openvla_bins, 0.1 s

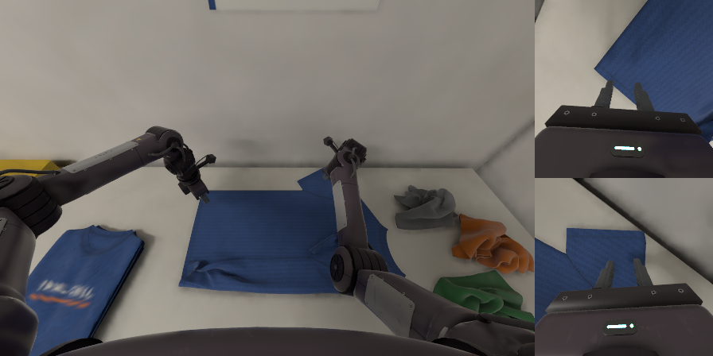R 254 -15 826, -4 31 95, 79 -58 22, 35. L -240 67 756, 6 55 83, 62 64 -46, 38. Base. Head 0 50. Camera 1481, 0 -64 -77

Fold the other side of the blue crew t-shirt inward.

127 126 129 129 133 141 82 127 126 130 126 135 141 87 128 128 128 128 128
